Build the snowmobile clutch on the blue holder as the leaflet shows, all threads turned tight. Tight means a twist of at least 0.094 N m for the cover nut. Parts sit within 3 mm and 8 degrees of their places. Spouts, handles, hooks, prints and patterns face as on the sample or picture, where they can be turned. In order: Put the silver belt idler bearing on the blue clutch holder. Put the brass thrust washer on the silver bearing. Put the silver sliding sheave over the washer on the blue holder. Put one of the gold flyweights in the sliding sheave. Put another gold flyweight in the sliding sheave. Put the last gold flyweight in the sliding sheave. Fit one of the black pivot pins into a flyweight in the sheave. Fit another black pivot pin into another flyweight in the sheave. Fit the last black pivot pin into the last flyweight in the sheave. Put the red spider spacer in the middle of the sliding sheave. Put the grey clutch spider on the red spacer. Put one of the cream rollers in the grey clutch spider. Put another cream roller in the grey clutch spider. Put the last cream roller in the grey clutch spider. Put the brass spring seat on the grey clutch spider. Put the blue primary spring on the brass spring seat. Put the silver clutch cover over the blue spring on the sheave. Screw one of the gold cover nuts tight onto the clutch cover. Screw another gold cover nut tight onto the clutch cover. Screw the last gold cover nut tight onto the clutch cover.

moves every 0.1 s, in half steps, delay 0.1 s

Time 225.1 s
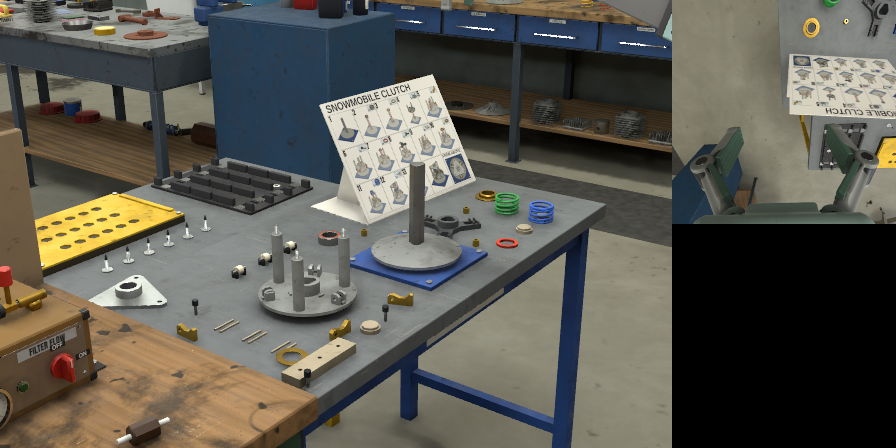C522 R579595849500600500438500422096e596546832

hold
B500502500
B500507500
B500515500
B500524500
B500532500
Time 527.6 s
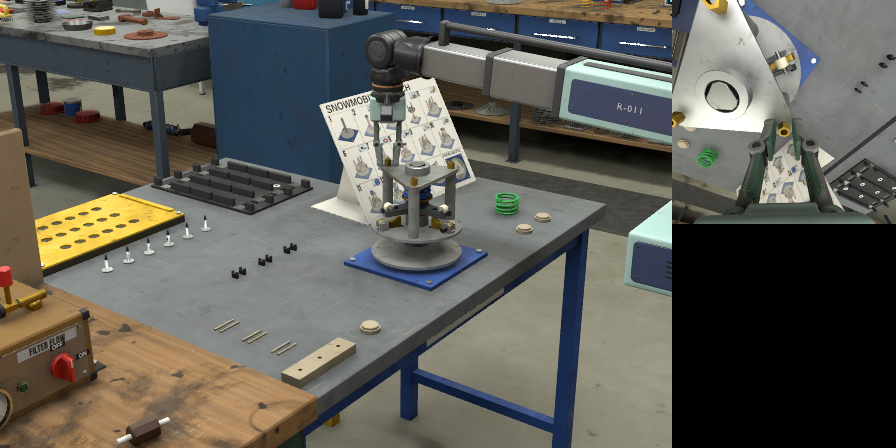C522 R529652715500600500400500492020e548597700

R500500500500336500500
R500500500500338500500
R500500500500338500500
R500500500500338500500
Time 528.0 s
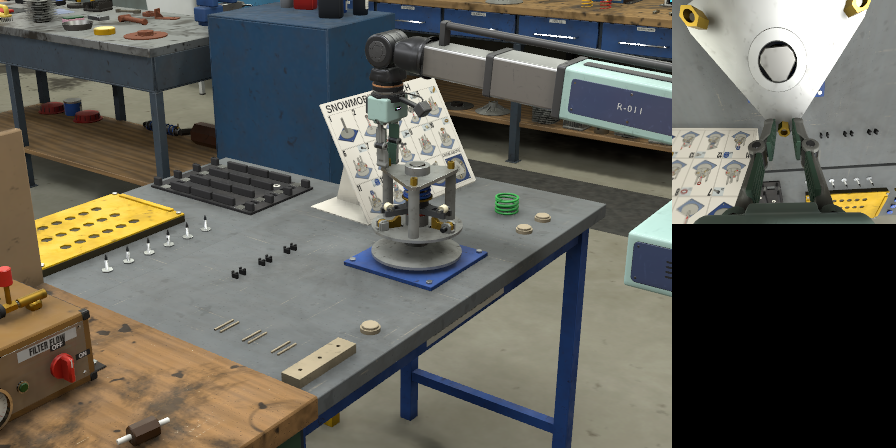C522 R529652715500600500442500418020e548597700

R500500500500338500500
R499500498500338500500
R499500498500338500500
R500500500500338500500
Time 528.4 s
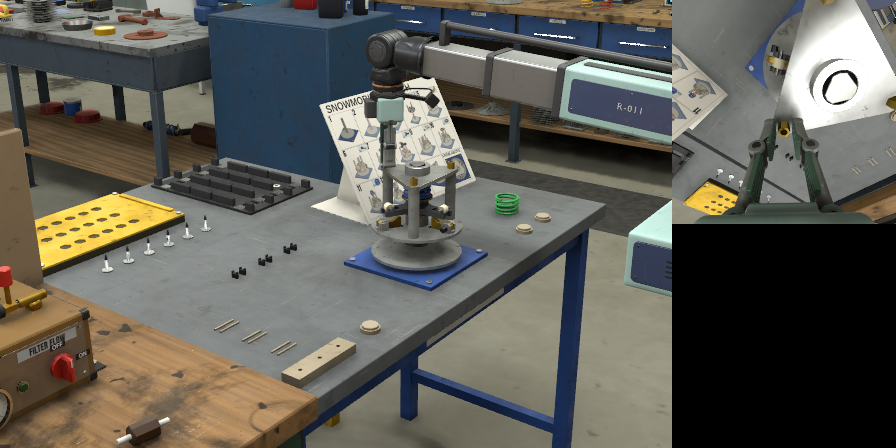C522 R529652715500600500525500403020e548597700

R500500500500336500500
R500500500500336500500
R500500500500344500500
R500500500501386502500
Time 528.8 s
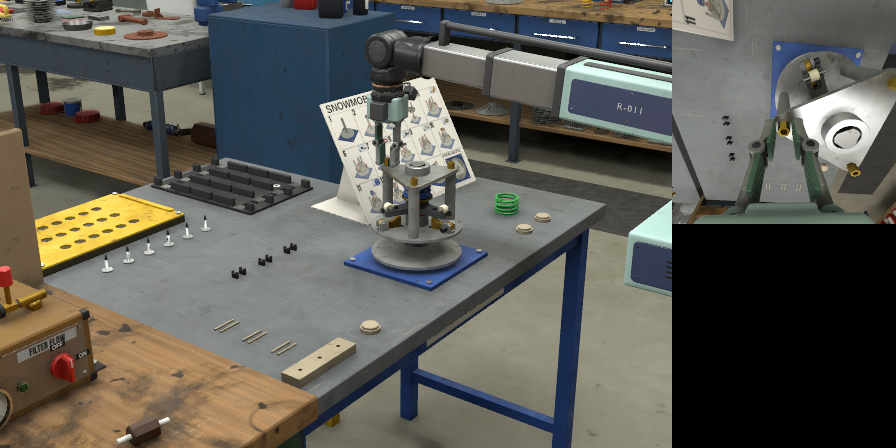C522 R529652715500600500590500457020e548597700

R500500500501434502500
hold
R500500500500492500500
hold
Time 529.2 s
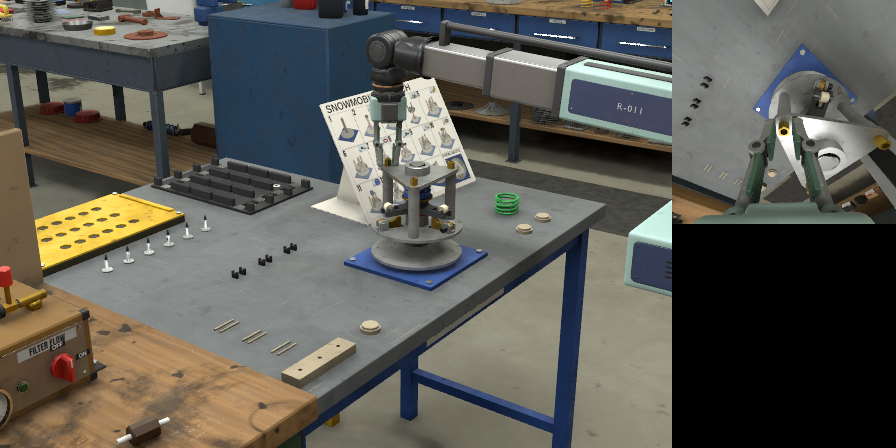C522 R529652715500600500600500505020e548597700

hold
R500500500500500500480
hold
hold
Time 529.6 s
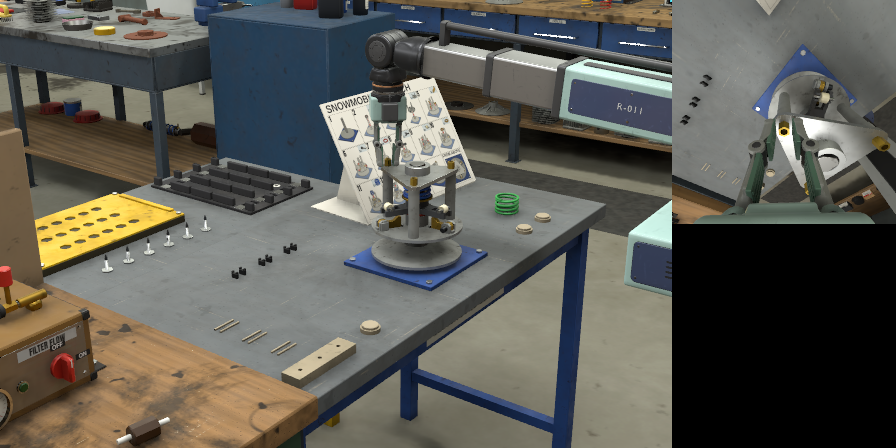C522 R529652715500600500600500506019e548597700

hold
hold
hold
R500500500500548500500
R500500500500596500500
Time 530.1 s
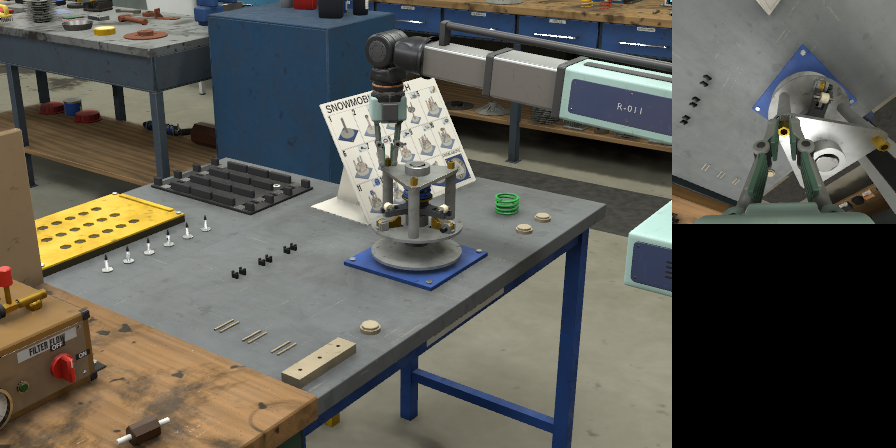C522 R529652715500600500600500506012e548597700

R500500500500638500500
R500500500500654500500
R500500500500660500500
R500500500500662500500
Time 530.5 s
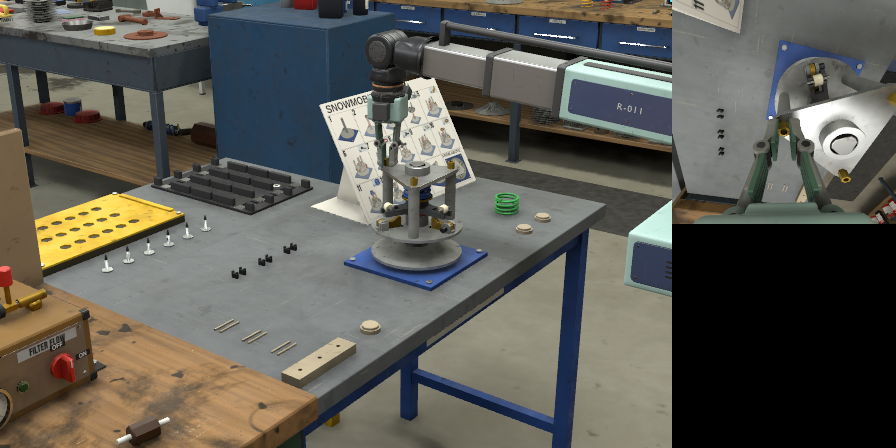C522 R528652715500600500587500450012e548597700

R500500500500664500500
R500500500500664500500
R500500500500664500500
R500500500500662500500
